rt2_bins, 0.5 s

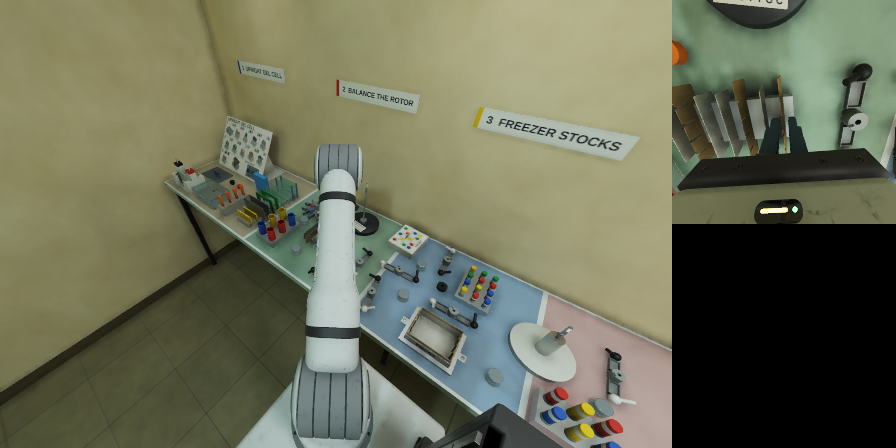R 430 -474 824, 0 0 -100, -100 -2 0, 12. Base. Camera -22 86 1581, 48 -57 -67, -76 -64 0

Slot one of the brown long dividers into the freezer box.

0 128 128 128 128 128 128 254 128 128 128
